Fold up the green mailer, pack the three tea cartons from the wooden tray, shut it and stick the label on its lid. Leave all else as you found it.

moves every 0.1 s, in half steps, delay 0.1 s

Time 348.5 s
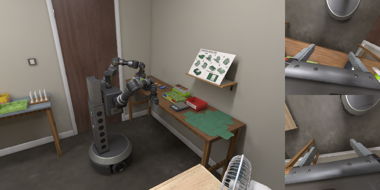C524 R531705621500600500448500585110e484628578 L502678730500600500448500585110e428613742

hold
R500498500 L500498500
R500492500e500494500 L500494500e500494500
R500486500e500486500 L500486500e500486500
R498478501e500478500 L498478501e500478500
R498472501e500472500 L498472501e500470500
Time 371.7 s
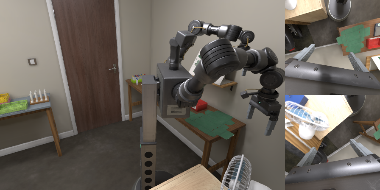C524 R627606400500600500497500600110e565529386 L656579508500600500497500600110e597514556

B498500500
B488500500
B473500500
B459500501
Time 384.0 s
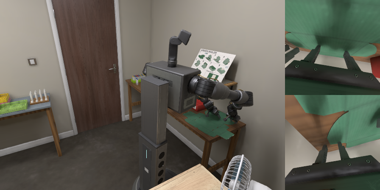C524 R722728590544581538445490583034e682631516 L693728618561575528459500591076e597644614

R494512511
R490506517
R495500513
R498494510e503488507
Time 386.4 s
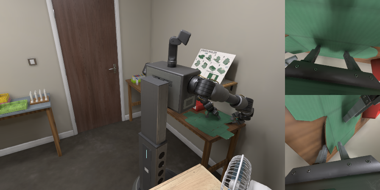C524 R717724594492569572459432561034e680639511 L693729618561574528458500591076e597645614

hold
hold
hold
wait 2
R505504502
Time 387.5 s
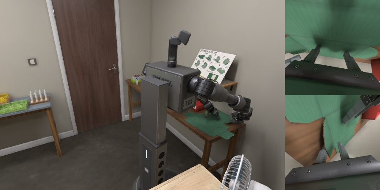C524 R717725595492569572459432561034e679639512 L693729618561574528458500591076e597645614

hold
hold
hold
hold
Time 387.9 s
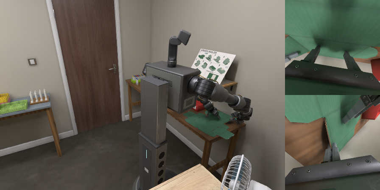C524 R717725595492569572459432561002e679639512 L693729618561574528458500591076e597645614

L500510500
L497494499
R502504499 L490478491499502503500
R493504488 L466472471499506503500e485482567
R479504472 L434480447500508504500e474488572
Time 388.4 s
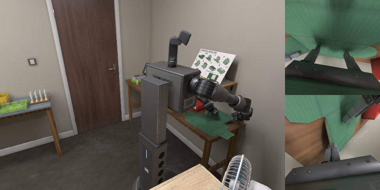C524 R717725595492569572460431561002e680639510 L691726617561575527459500591076e596643621

R468504461 L415492432498512505500e470502563
R467502458 L408498422499512507500e466510549
R469502459 L408502422497512508500e470514537
R471502462 L408502422497512508500e472518525
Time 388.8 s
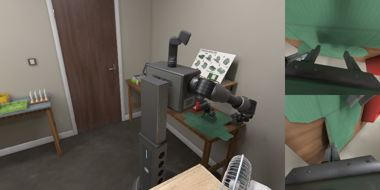C524 R712725588493569572460432561002e683637498 L675724603560577522466499594076e589644632

R471502462 L407502424499514507500e473522518
R472502464e508488462 L406500422499514507500e475528508
R481502476 L406500421499512507500e476532499
L406500421499512507500e475538493
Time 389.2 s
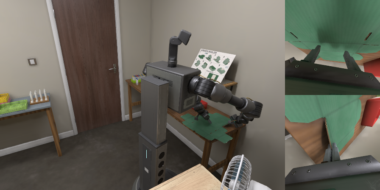C524 R707725581493569572460432561002e685635489 L656724588558580516475499597076e584649634

L406502422497512508500e472544486
L413506428496512506500e472546479
L445518452e487526484
L475532478501504502500
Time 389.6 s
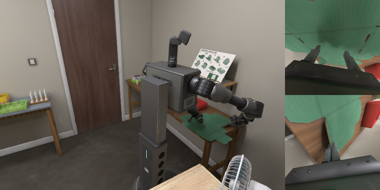C524 R706725580492569572460432561002e685635489 L638725573556583509483500599076e580656631

L496532495
L501522502
L501514502
hold
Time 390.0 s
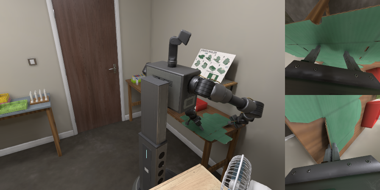C524 R706725580492569572459432561002e685635489 L637729572556582509484500599076e581656630

hold
R492468492519488488504
R485432485537476475500
R471414473543462469500
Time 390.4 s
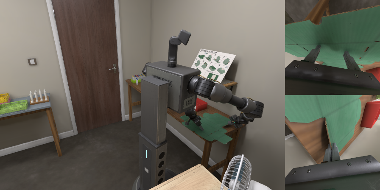C524 R706721580494564577454430555002e685635482 L637729572556582509484500599076e581656630

R462414466540456466504
R457422464534452462500
R451428462529450462500e508460451 L500514504
R449440461526450459500e509458464
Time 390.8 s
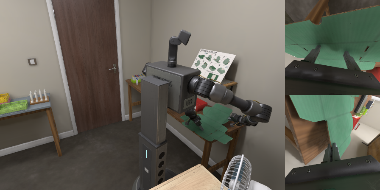C524 R698706573484545588426435520003e685630469 L637729572556582510484499599076e581656630

R448452459523450458500
R445464458520450455500
R445472458517452454500
R443482459517454454500
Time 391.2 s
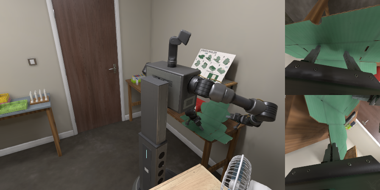C524 R687697565469538587409461484003e686623463 L637729572556582511484498599076e581656630

R444488461516456452500
R442494461518458449500
R443500463518458449500
R444512465518460449500e499482483
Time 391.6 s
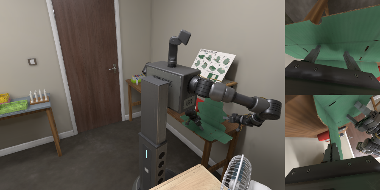C524 R676695557459539582410497456003e687618459 L637728572556582511484498599076e581656630

R445520469518464449500e494498481
R445526469518466449500e493500479
R444526470517466447500e492504482
R444526471519466447500
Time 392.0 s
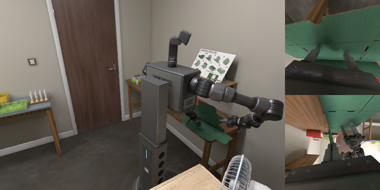C524 R666699550455544578429535439002e685618454 L637729572556582510485499599076e581656630

R446524475518468451500
R461516484511476469500e495508493
Re497508497
hold
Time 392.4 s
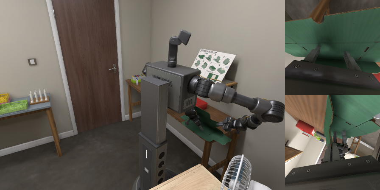C524 R659702545456550575453559434002e684618451 L636729571556583508485500599076e581656631

hold
hold
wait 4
R498500505500496504500
R519490520488496523500
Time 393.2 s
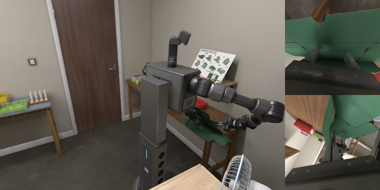C524 R658702545456550574454559433002e684618451 L636729571556583509485500599076e580656631

R543478536476498541500
R562470548468500553500
R566470553464502554500
R564478553462506553500
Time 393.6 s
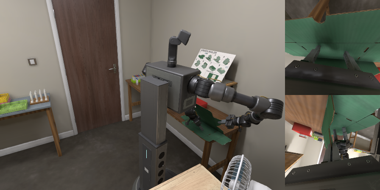C524 R667698551441547566443534425002e688617464 L637729572556582509484500599076e580656630

R563486551463512551500
R560496549462516549500
R562504548462520549500
R562508550460522549500
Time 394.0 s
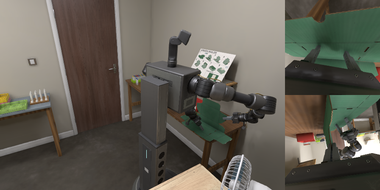C524 R679695559430539560433494426002e690623480 L637728572556582510482500598076e580656630

R559510547463520546500
R538506534476514530500
R518500516488506512500
hold
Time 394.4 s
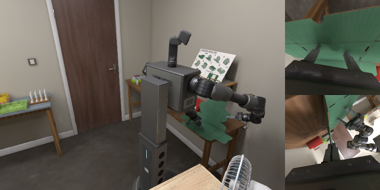C524 R688697566427533560431463438002e688629493 L638728573556582511482499598076e580656630

hold
hold
hold
R503498503498500501540 L497516497495502504460
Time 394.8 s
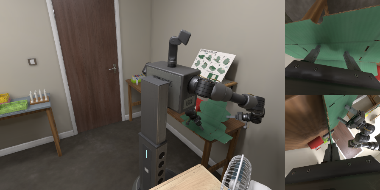C524 R688697566427532561431462438002e688629493 L638728573556582512483498599076e581656630

R503498501498500501540 L498512496495502504460
R502498499500500500540 L498506496494502502460
R503502492498500501540 L502494504496500502460
R513500464495504498540 L500476504499500503460
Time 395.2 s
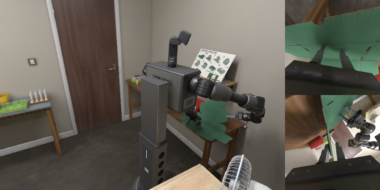C524 R689697566428532561431462438035e688628492 L637729572556583510484499599035e580656630

R519498433490512496534 L496460500501504502473e490512498
R499500426481526491500 L483462490506518504500e496504500
R470504439472536486500 L468476481514534507500e503496501
R449508456468542481500 L455490476519548509500e509490501
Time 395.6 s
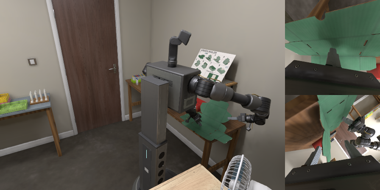C524 R690697555437541566423459451076e688623470 L635722571554584507492497600000e579657630

R442512470465548478500 L446498475522556510500e516486497
R439520495463550479500 L442504475523560512500e519484494
R440530517464550481500e482510462 L443504474523560514500e525482492
R441540536464548481500 L443504474523560514500
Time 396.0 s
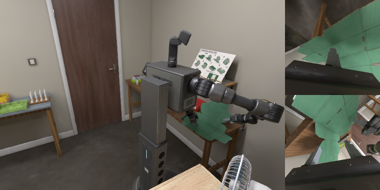C524 R678700551467565568407464489076e683622452 L625722566549587500531483594000e583654630

R442546542464548481500 L443504474523560514500e533476480
R441548545463548479500 L443504474523560512500e537472475
R440548543463548479500 L445506478523558512500
R450550545467546479500 L459520485522544506500
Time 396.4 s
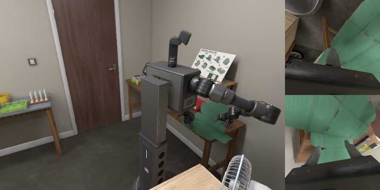C524 R666709559497584555406478528076e685630467 L613722561541591495567474569000e589650625

R463556551471542482500 L478538494520530496500
R482568555476534484500 L496558502516514487500
R496574558479526487500 L508566508515506483500e483522492
R501554539486516493500 L508548508510500487500
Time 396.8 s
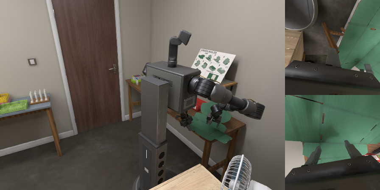C524 R660721569520591536416496554076e682640497 L609731560543590499577463551000e587654622

R502524514 L505520502
hold
hold
L500500500500500500500
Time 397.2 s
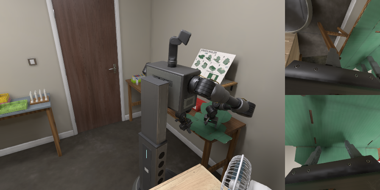C524 R660726572523592531419500558076e681642501 L610735560547588502576458550000e587654622

hold
hold
R498498501 L501500502
hold
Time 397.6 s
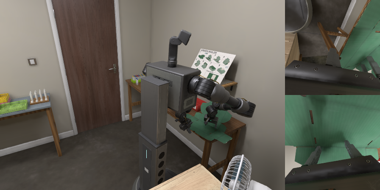C524 R660726572523592531419500558076e681642502 L610735560547588502576458550000e587654622

hold
hold
R499514507 L503500507
R501526513 L507500512
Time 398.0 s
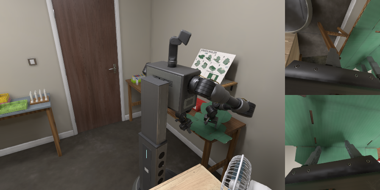C524 R660726573523592531419500558076e680642502 L611735561547588502576458550000e587654622

R500528511e494508507 L509500516
R502518506 L510498513
R501514502 L511488511503500497500
L514476512506500493500
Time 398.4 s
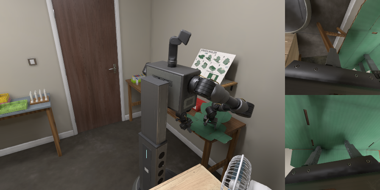C524 R660729574523592532419500558076e679643503 L612735563548588503576458550000e588651624

L519460514505500491500
L525446518505500491500
R500514500500498500500 L536442524497498503500e505482517
L543446530488498518500e526438541
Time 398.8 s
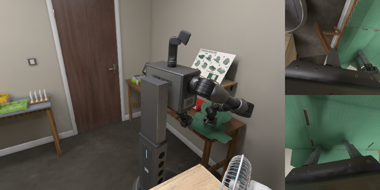C524 R660729575523592532419500558076e680643503 L615727566551586505574453548000e587652625

R498514496 L551456537481498528500e529410564
L554468540478500531500e513420566
L560486544485500521500
L563504545
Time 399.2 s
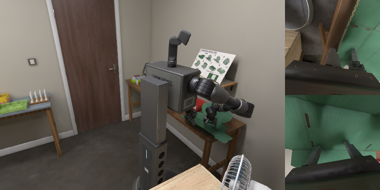C524 R660729575524591533419500558076e680643502 L624719572535594494580474553000e590638637

L557522541
L547530534
L529526522
hold
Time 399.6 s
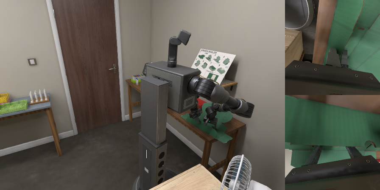C524 R660729575524591533419500558076e680643502 L633722578533594493581476554000e588638639

hold
hold
hold
L499502503
L481486491
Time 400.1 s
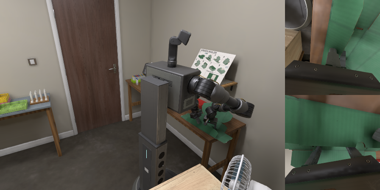C524 R660729575524591533419500558076e680643502 L634722579533594493581476554000e588638639

L461470475
L446468464
L439476465498500501500e509498490
L429490496493504503500e479502526
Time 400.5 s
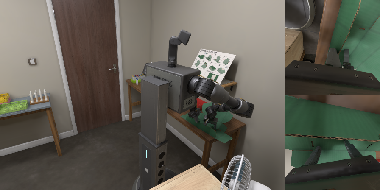C524 R660729575524591533419500558076e680643502 L626717574533594493581476554000e590637637

L420502532487510505500e434514569
L414508558484512509500e397522600
L418508563482512508500
L447504544487508505500
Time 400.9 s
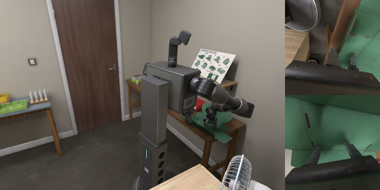C524 R660729575524592533419500558076e680643502 L610717580529594483585483550000e573640654

hold
hold
hold
hold
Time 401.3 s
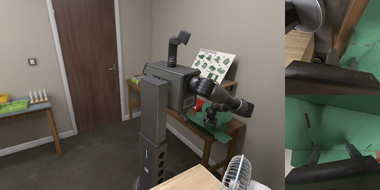C524 R660729575523591533419500558076e679643503 L605717583527594479586487549000e568641657

hold
L497526534498504501500
L496550562496506502500
L503556579494506502500
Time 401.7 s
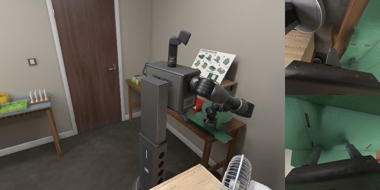C524 R660729575523591533419500558076e679643503 L605720587526594478587487548000e561642661

L516542574496508502500
L541522561498516496500
L560504544499526494500e514476507
L576492524501532491500e540472496
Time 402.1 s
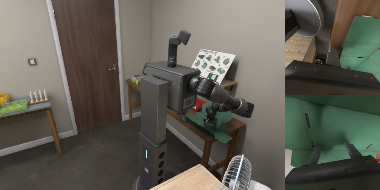C524 R660729575524592533419500558076e680643502 L610727601524593474591488540000e557640665

L578488504500538489500e553476486
L576492481499542487500e559484475
L571496461499544487500
L554504442501544487500
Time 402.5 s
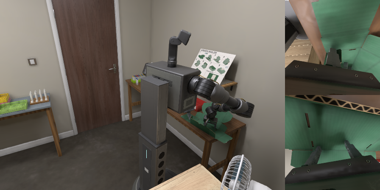C524 R660729575524592533419500558076e680643502 L624726600523591467597481514000e568637660

L537512432501544487500
L512514432501530491500
L495508443498514496500
L490504465
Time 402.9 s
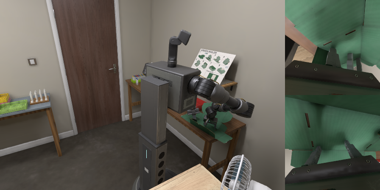C524 R660729575523592533419500558076e680643503 L630728587520590462596474490000e576639653

hold
L499502498500500500500
hold
hold
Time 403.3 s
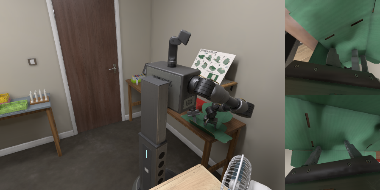C524 R660729575524592533419500558076e680643502 L629728584521590461596473489000e576640652

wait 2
L501498506
L503482533
L504462561
L500440567
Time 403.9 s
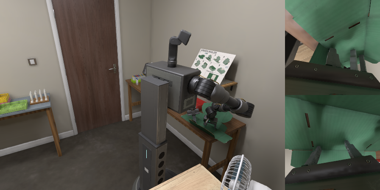C524 R660729575524591533419500558076e680643503 L629724590521590461596473489000e574636656

L493428555500500500500
L491432551506496493500e472444547
L496446556511492485500e460458545
L504472570519486472500
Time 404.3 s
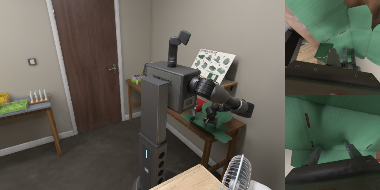C524 R660729575524591533419500558076e680643502 L628711601526590465595469491000e568626665

L512492580525482466500
L510502559518486475500
hold
L503500503501498497500
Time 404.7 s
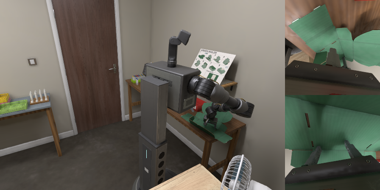C524 R660729575524592533419500558076e680643502 L629710612543587478589455494000e558627670

hold
hold
L524516536503498497500
L549530568506498493500
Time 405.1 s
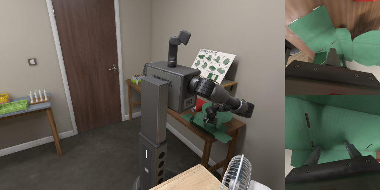C524 R660729575524591533419500558076e680643502 L631711614545587479588454495000e558628670

L562538589507496491500
L562538589507496491500e504510494
L563540582507496491500e514512487
L568540569505496491500e527518478
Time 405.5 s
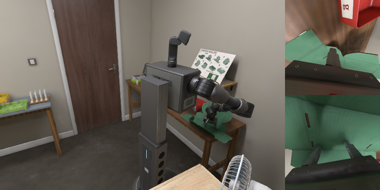C524 R660729575524592533419500558076e680643502 L643718631550585484585448494000e559630669

L568544532
L564544492
L530534463502500499500
L489520453
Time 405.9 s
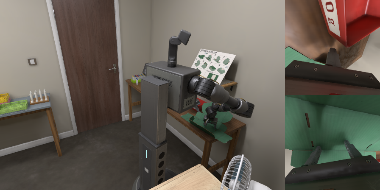C524 R660729575523592533419500558076e680643502 L654726632552584486584447495000e567636661

L451504451506498504500
L438494450508496508500
L446486440509496511500e503490503
L463486429510496513500e531492485
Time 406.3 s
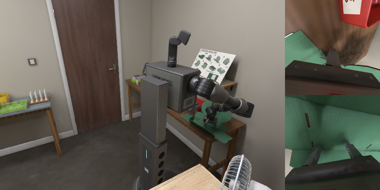C524 R660729575524592533419500558076e680643502 L643725623549587491587450494000e564636663

L486486421513496514500e561492463
L505494420513496516500
L524510424514496518500
L538522432516496517500
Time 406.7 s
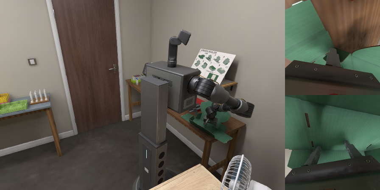C524 R660729575524592533419500558076e680643502 L643724608540591500591460493000e578636653

L549524447512496512500
L551520466505498507500
L534512483
hold
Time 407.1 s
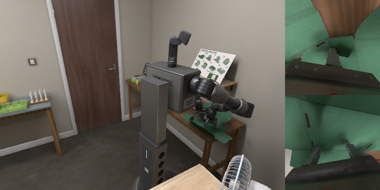C524 R660729575524591533419500558076e680643503 L651728600535594506594466492000e588638639

hold
L502502499500500500500
hold
hold
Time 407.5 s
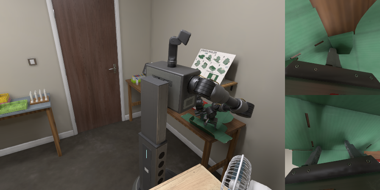C524 R660729575524592533419500558076e680643502 L652728600535593506594466492000e589638638

hold
L499498503
L480482515
L460462530
L455442538
